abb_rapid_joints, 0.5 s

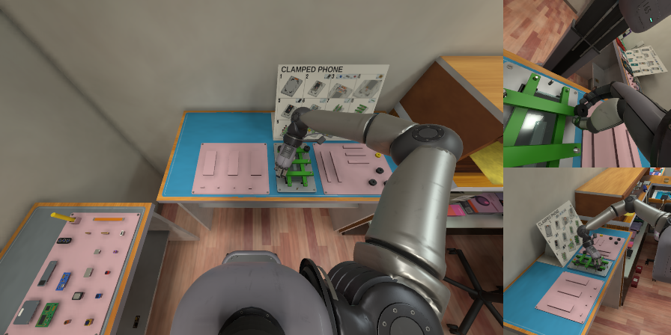R joints 104 37 53 86 -40 -79 -121, 431 -121 56, 1 0 -100, -87 50 0, 23, tips 13 22 104, 20 57 106, 5 57 106, -9 34 55. Torso joints 831. Base. Head 0 59. Camera 119 -2 603, 51 0 -86, 0 -100 0
MoveAbsJ [104.0,37.4,52.9,85.9,-40.1,-78.8,-120.8], vmax, fine, tool0;
g_MoveTo 22.7;
Set_thumb [12.8,21.6,104.5];
Set_index [20.1,56.9,105.6];
Set_middle [5.4,57.0,105.5];
Set_ring [-8.7,33.5,55.1];
Set_torso [831.1];
Set_base [0.0,0.0,0.0];
Set_head [0.1,59.0];

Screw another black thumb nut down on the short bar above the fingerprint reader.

MoveAbsJ [102.3,32.9,54.9,83.0,-45.0,-87.2,-132.5], vmax, fine, tool0;
g_MoveTo 3.1;
Set_thumb [13.8,37.1,99.7];
Set_index [19.3,48.7,103.3];
Set_middle [5.4,48.8,102.2];
Set_ring [-8.7,33.5,53.1];
Set_base [0.1,0.0,0.0];
